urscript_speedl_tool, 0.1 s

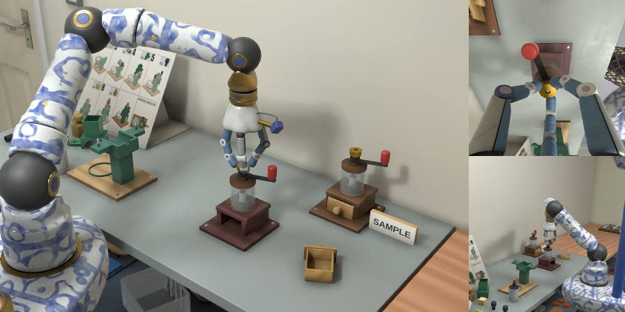R 20 680 1227, 1 100 0, -94 1 -34, 23, tips 0 -18 145, 20 3 145, -13 16 146. Base. Camera 1708, 0 47 88, 100 0 0

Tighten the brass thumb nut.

speedl(in_tool([0.000, 0.000, 0.000, 0.00, 0.00, 0.00]), a=5)
rq_move(210)
set_thumb([0.000, -0.013, 0.003])
set_index([0.014, 0.002, 0.000])
set_middle([0.000, 0.000, 0.000])
set_base([0.000, 0.000, 0.00])
